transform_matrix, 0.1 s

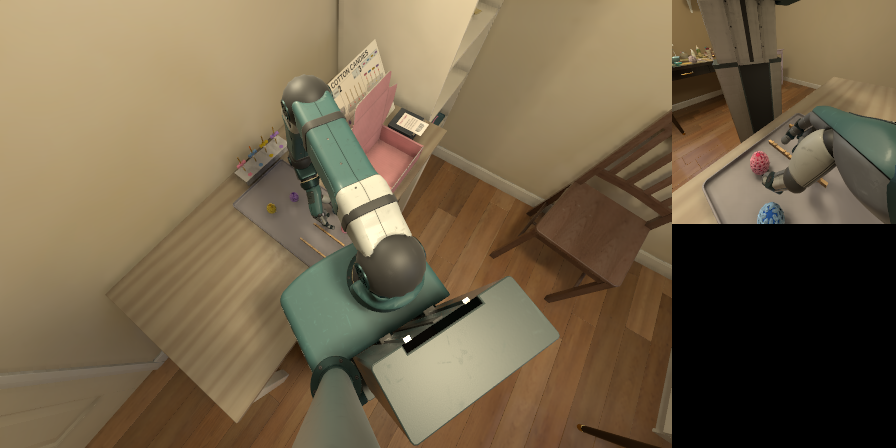R 354 -55 76, -45 -47 -76, -70 71 -3, 33, tips 15 14 124, 15 80 125, 6 43 74. Base. Head -30 66. Camera -8 143 943, 36 -20 -91, -49 -87 0
matrix: -0.553 -0.704 -0.445 0.354 -0.523 0.710 -0.472 -0.055 0.648 -0.028 -0.761 0.076; gripper: 0.033; thumb: 0.015 0.014 0.124; index: 0.015 0.080 0.125; middle: 0.006 0.043 0.074
base: 0.000 0.000 0.000
head: -0.515 1.148

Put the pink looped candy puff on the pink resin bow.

matrix: -0.549 -0.698 -0.460 0.343 -0.536 0.716 -0.447 -0.061 0.641 0.002 -0.767 0.063; gripper: 0.034; index: 0.015 0.081 0.125; middle: 0.006 0.043 0.073
